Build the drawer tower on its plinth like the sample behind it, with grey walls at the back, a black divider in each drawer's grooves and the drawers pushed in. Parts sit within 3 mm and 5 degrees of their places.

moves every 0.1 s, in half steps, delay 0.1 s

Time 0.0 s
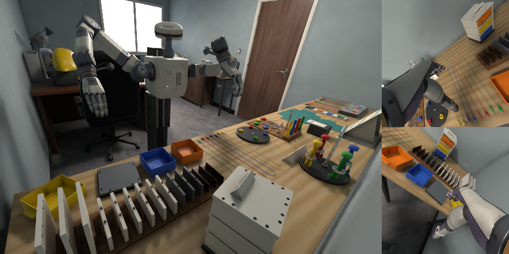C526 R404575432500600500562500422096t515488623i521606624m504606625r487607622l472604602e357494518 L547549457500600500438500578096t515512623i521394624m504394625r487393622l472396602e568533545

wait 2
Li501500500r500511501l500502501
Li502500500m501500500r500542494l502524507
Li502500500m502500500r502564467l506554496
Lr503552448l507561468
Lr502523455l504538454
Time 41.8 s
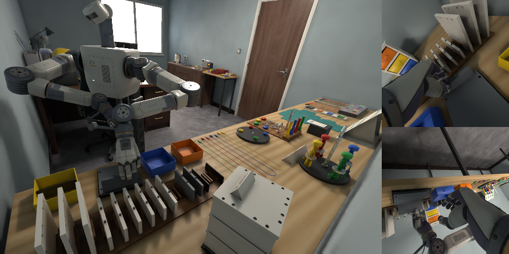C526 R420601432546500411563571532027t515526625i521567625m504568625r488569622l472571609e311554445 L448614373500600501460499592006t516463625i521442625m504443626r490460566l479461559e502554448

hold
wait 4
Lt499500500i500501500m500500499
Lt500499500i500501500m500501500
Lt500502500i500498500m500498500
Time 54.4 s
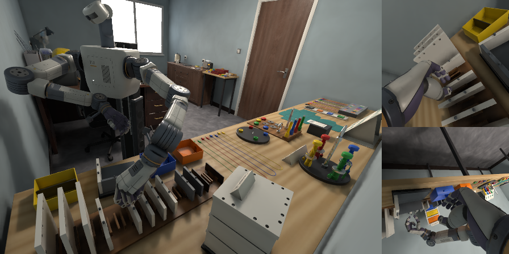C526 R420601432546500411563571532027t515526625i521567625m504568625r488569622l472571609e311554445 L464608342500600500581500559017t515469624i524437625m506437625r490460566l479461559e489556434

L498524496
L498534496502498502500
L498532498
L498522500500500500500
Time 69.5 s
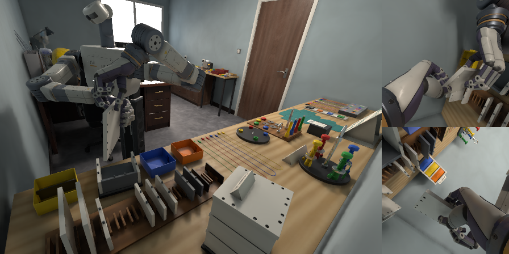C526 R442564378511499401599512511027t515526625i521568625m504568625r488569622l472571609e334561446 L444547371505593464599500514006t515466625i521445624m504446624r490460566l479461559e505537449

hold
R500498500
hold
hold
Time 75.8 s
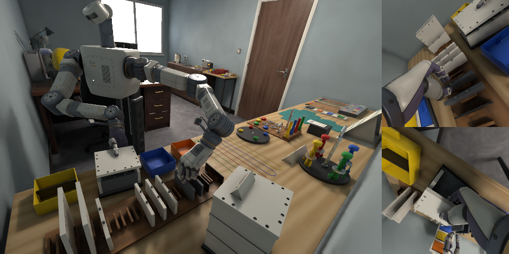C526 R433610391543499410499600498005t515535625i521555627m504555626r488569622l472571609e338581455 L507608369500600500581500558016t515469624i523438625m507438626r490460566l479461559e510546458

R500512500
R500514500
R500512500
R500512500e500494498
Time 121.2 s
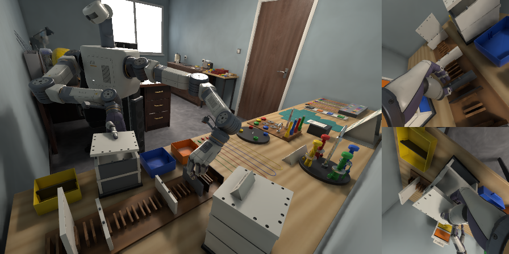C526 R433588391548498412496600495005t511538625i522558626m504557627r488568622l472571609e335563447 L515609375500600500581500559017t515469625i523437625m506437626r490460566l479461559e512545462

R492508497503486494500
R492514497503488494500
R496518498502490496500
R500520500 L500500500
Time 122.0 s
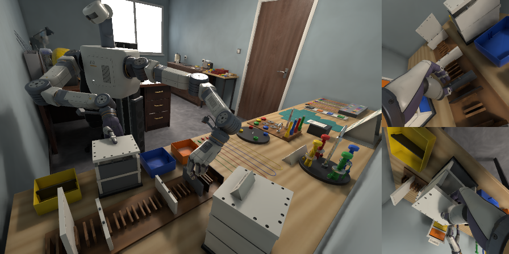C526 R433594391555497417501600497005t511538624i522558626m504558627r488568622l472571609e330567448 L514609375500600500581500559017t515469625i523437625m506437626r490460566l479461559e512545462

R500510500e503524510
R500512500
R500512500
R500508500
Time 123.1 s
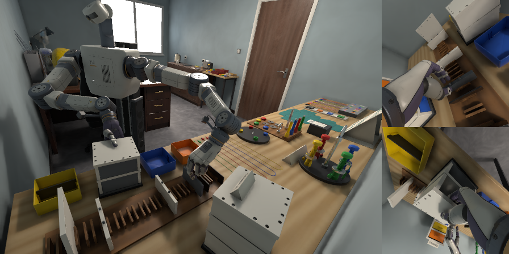C526 R432597390555497417501600497005t511538625i522558626m504557627r488568622l472571609e330572449 L514609375500600500581500559017t515469625i523437625m506437626r490460566l479461559e512545462

L496526498
L496534498
L500534500
L500522500
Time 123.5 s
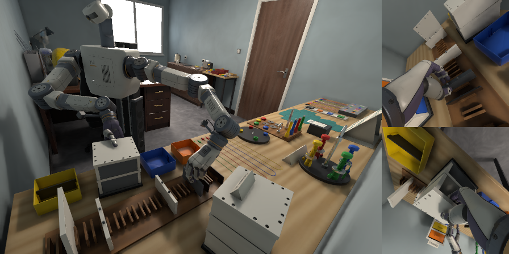C526 R432597390555497417501600497005t511538625i522558626m504557627r488568622l472571609e330572449 L514614375500600500581500559017t515469625i523437625m506437626r490460566l479461559e511547461

hold
hold
hold
Lt500494500i498506500m498506500
hold
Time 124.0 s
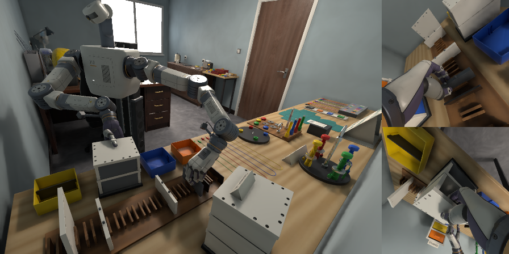C526 R432597390555497417501600497005t511538625i522558626m504557627r488568622l472571609e330572449 L514616375500600500581500559016t515469625i523438625m506438626r490460566l479461559e511548460

hold
hold
Lt500496499i499502500m500502499
Lt500495498i499503499m500502498
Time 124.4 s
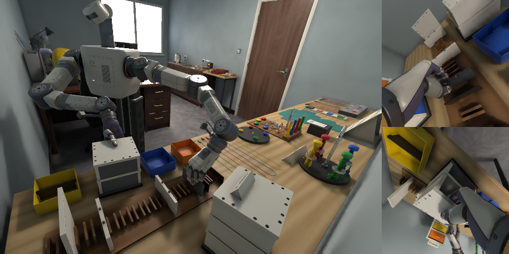C526 R432597390555497417501600497005t511538625i522558626m504557627r488568622l472571609e330572449 L514616375500600500581500559008t515465625i521442626m504442626r490460566l479461559e511548460

Lt500493497i498504499m500503497
Lt500493497i499505498
Lt501492497m501503498
Lt501491497i501505498
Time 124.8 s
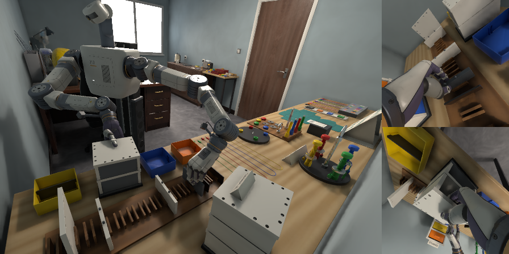C526 R432597390555497417501600497005t511538625i522558626m504557627r488568622l472571609e330572449 L514616375500600500581500559006t515464624i520443625m504443624r490460566l479461559e511548460

hold
hold
Rt499501500i500497500m500494498 L500474500
Rt500499500i500499500m500499500 L498448500500498502500
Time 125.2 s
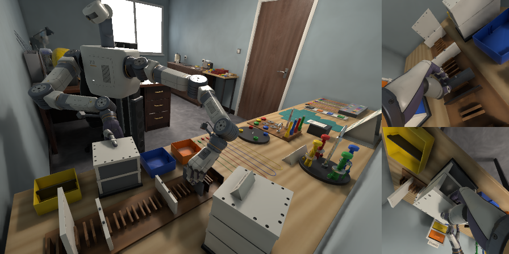C526 R432597390555497417501600497005t511538625i522558626m504557627r488568622l472571609e330572449 L514615375500600500581500559006t515464624i521443625m505443624r490460566l479461559e511548460

Rt500498500i500502500m500502500r500502500l500502500 L488424499500492502500
R498498504500500500500t500498500i500506500m500505500r500505500l500505500 L474416501500486500500
R487498524t501492499i500512500m500507498r500511500l500511500 L460422501500474500500
R473500547t502490499i499510499m500511498r500508500l500508500 L450434500500466500500
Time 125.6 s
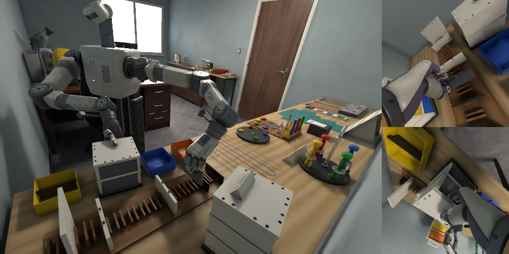C526 R432597391555497417501600497012t511534625i522562626m504561627r488572622l472574609e330572449 L510600375500600500576500565006t515464624i521443625m505443624r490460566l479461559e513543465

R465502562t503492499i499505499m500507499r500502500l500502500 L443446498500462500500
R462500569t502496500i499500499r500495500l500495500e459524513 L443450498500462500500
R461500577502504500500r500492500l500492500e465548526 L445458498500462502500
R459502583502508500500t501500500m500499500r500493500l500492500e475554531 L447460498500462502500
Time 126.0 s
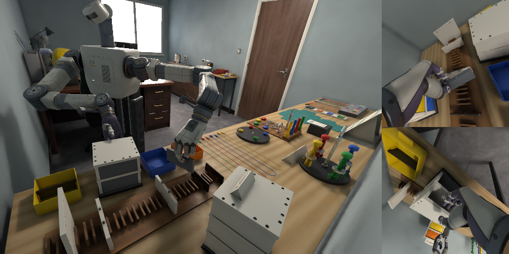C526 R425597404555498417501600497028t514525624i521568625m504569626r488574622l472577609e322575451 L499589374500600500556500583006t515464624i521443625m505443624r490460566l479461559e517536473

R467506576504512502500e491544525 L447464498500462502500
R477508561504514502500e505540526 L445464498500462500500
R488506534502510500500e510530519 L447470498500462500500
R497502512500506500500e507514509 L447470496500460500500
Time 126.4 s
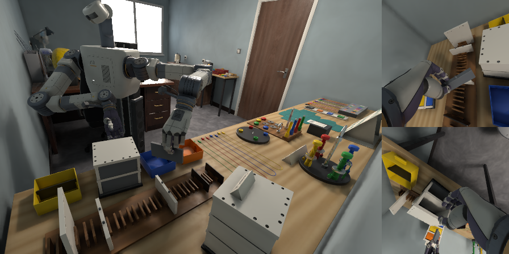C526 R418598419548500412500600500027t515526624i521568625m504568626r488569622l472570609e319585457 L488581374500600500532500595006t515464624i521443625m505443624r490460566l479461559e517534476

L445472496500460502500
L443472497500462502500
L443474498500462500500
L443476498500462500500
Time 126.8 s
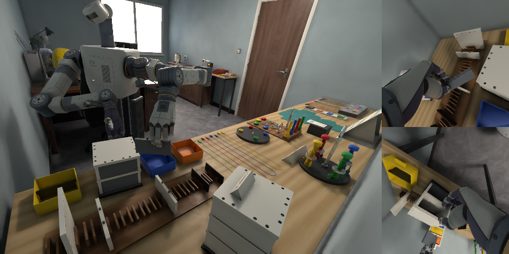C526 R418598419547500412500600500027t515526624i521568625m504568626r488569622l472570609e320586458 L477575374500600500505500600006t515464624i521443625m505443624r490460566l479461559e516536472

L443476498500462500500
L441478499502462500500e475520438
L437482497502460500500e468518431
L435486497500462500500
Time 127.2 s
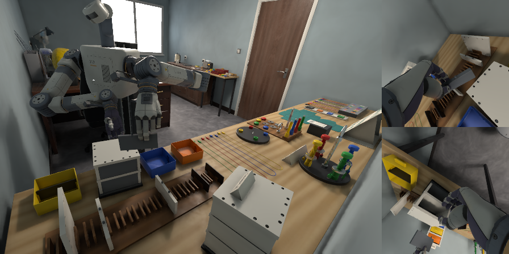C526 R418598419547500412500600500027t515526624i521568625m504568626r488569622l472570609e320586458 L465571373500600500478500597006t515464624i521443625m505443624r490460566l479461559e512541462

L427496498500464500500
L427510498500466500500
L445530498502478500500
L472544499
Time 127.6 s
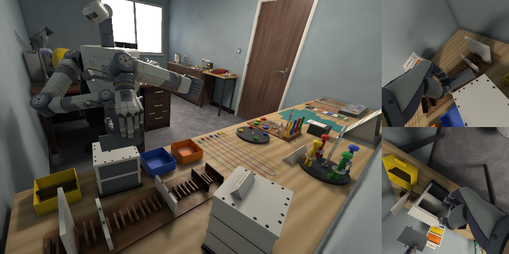C526 R418598419547500412500600500027t515526624i521568625m504568626r488569622l472570609e320586458 L450571373500600499454501589006t515464624i521443625m505443624r490460566l479461559e503545447

L492534501
hold
hold
hold
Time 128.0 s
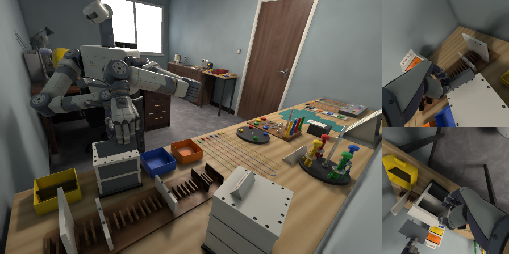C526 R418598419547500412500600500027t515526624i521568625m504568626r488569622l472570609e320586458 L448576373500600500453500588006t515464624i521443625m505443624r490460566l479461559e501548445

hold
hold
R500500500 L502500500
hold
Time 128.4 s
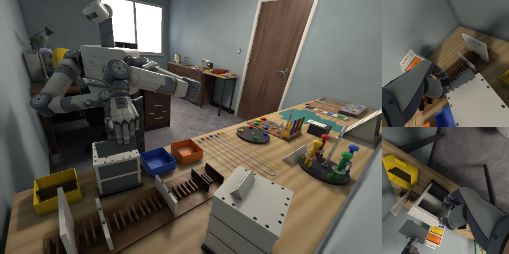C526 R418598419547500412500600500027t515526624i521568625m504568626r488569622l472570609e320586458 L448576373500600500453500588006t515464624i521443625m505443624r490460566l479461559e501548445

hold
hold
L500508500496500504500
L498514498493498507500
L500516498493498507500
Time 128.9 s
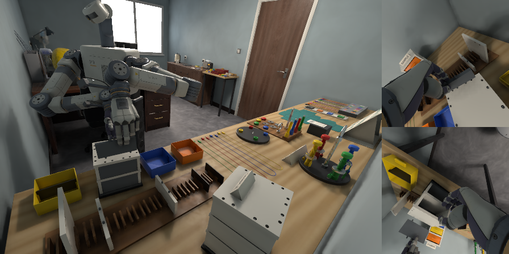C526 R418598419547500412500600500027t515526624i521568625m504568626r488569622l472570609e320586458 L448577373498600499453500588006t515464624i521443625m505443624r490460566l479461559e501548445

L500512498
L500512500
L498512500
L500514500
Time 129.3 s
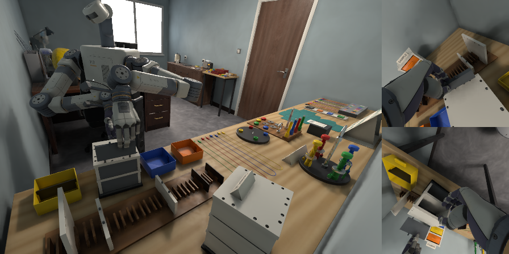C526 R418598419547500412500600500027t515526624i521568625m504568626r488569622l472570609e320586458 L448580373496600496452501588006t515464624i521443625m505443624r490460566l479461559e503548447

L500512500
L500508500
hold
hold
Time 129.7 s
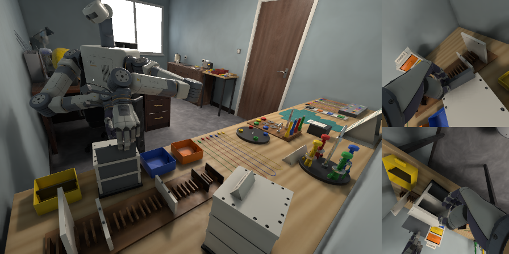C526 R418598419547500412500600500027t515526624i521568625m504568626r488569622l472570609e320586458 L448582372496600496452501588006t515464624i521443625m505443624r490460566l479461559e503549447

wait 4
L500500500t499500500i499500500m500500501
Lt501500500i500501500m500501500
Lt500502500i500498500m500498500
L500496500t500503500i500497500m500497500
L500476500m500497500
L500454498500502500500i500497500
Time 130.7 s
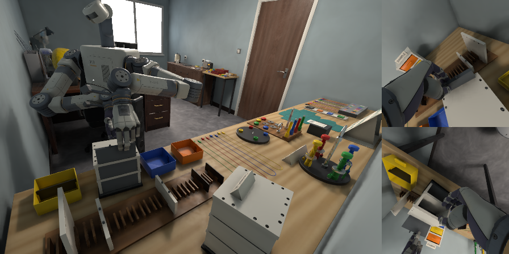C526 R418598419547500412500600500027t515526624i521568625m504568626r488569622l472570609e320586458 L448582372496600496452501588010t515466624i521441625m505441625r490460566l479461559e503549447

L501446488500512500500t500501500i502498500m501499500
L501452476500524498500m501499500
L500474468500532498500t500501500i502499500m501499500
L500494464500538500500m501499500
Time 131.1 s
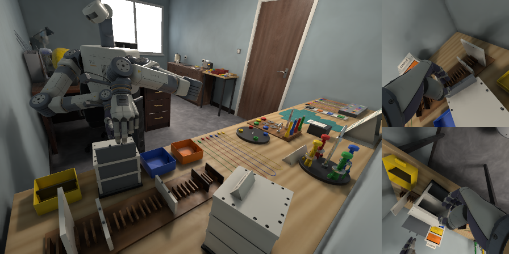C526 R418598419547500412500600500027t515526624i521568625m504568626r488569622l472570609e320586458 L448572370496600497460502591015t515468624i522438625m505439625r490460566l479461559e502547446

L502508462500540500500
L502516462500540498500e502496502
L500520462498540498500
L500520462498542498500
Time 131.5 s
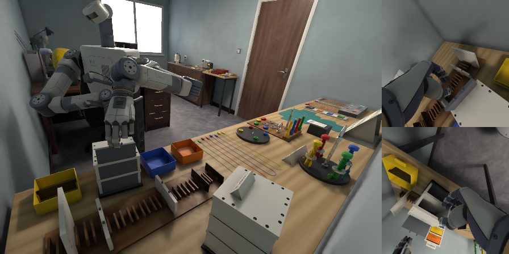C526 R418598419547500412500600500027t515526624i521568625m504568626r488569622l472570609e320586458 L448573362497600498487501599016t515469624i523438625m506438625r490460566l479461559e502547446

L500524464500542498500
L500526464500540498500
L502528464500540500500
L502530462500540500500
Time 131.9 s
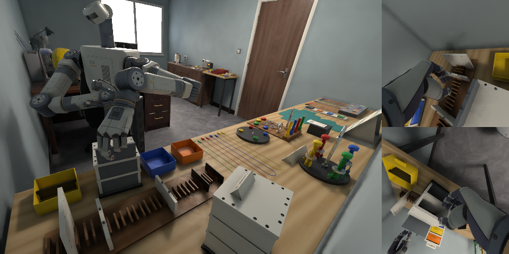C526 R418598419547500412500600500027t515526624i521568625m504568626r488569622l472570609e320587458 L448578355497600499516501599016t515469624i523438625m506438625r490460566l479461559e501548445

L500532462500542498500
L500534462498540498500
L500536462498540498500
L501538460500542498500
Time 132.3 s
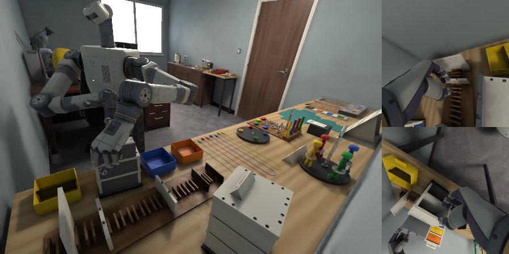C526 R418598419547500412500600500027t515526624i521568625m504568626r488569622l472570609e320587458 L448584347498600500544501590016t515469624i523438625m506438625r490460566l479461559e496551440

L499542458500542498500
L499548456500540498500
L501556454498540498500
L500564452498538498500
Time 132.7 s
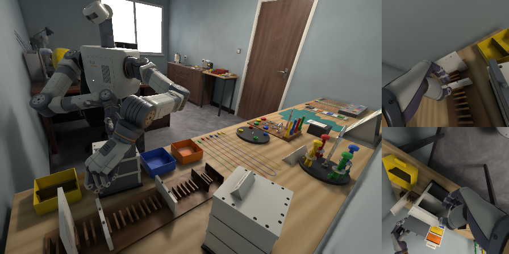C526 R418598419547500412500600500027t515526624i521568625m504568626r488569622l472570609e320587458 L448593338499600501568500573016t515469624i523438625m506438625r490460566l479461559e486555432

L500570464500524498500
L501566478500510498500
L505544489
hold
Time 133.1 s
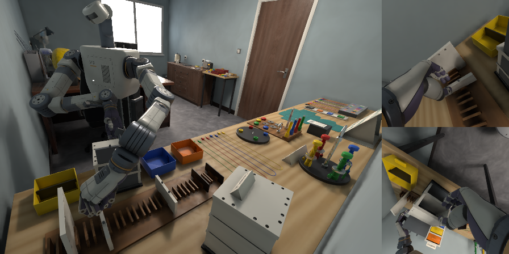C526 R418598419547500412500600500027t515526624i521568625m504568626r488569622l472570609e320587458 L447607330499600501581500559016t515469624i523438625m506438625r490460566l479461559e471557423

L502500500498500498500
hold
hold
hold
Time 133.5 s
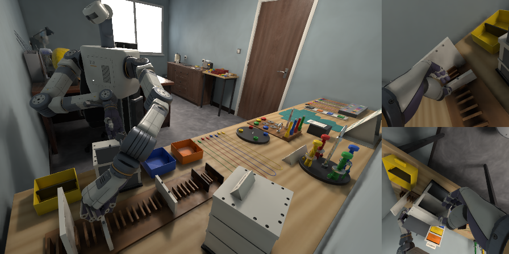C526 R418598419547500412500600500027t515526624i521568625m504568626r488569622l472570609e320587458 L448609330500600500581500559016t515469624i523438625m506438625r490460566l479461559e470558423

hold
L498504498
L496510496
L495516494
L498522496
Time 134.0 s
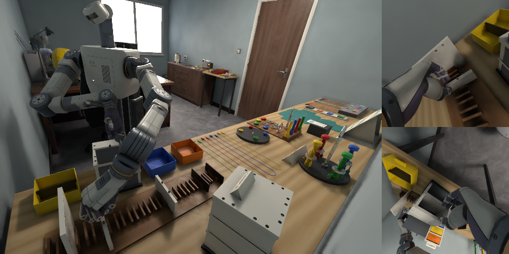C526 R418598419547500412500600500027t515526624i521568625m504568626r488569622l472570609e320587458 L448610330500600500581500559016t515469624i523438625m506438625r490460566l479461559e469558422

L500526498
L500526500
L500516500
hold
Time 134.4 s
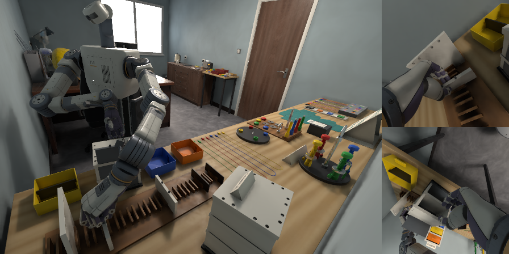C526 R418598419547500412500600500027t515526624i521568625m504568626r488569622l472570609e320587458 L447615329500600500581500559016t515469624i523438625m506438625r490460566l479461559e466560421

hold
hold
Lt501495500i498506500m498505500
hold
hold
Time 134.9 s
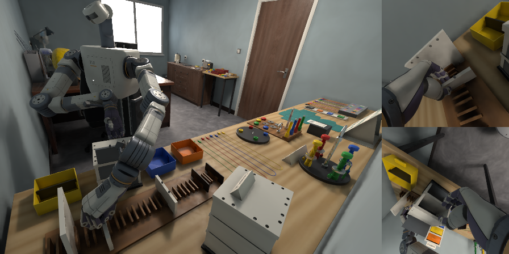C526 R418598419547500412500600500027t515526624i521568625m504568626r488569622l472570609e320587458 L447615329500600500581500559012t515467624i522440626m505440625r490460566l479461559e466560421

hold
Lt500496500i499502499m499502500
Lt500494500m499503500
Lt500493500i499503499
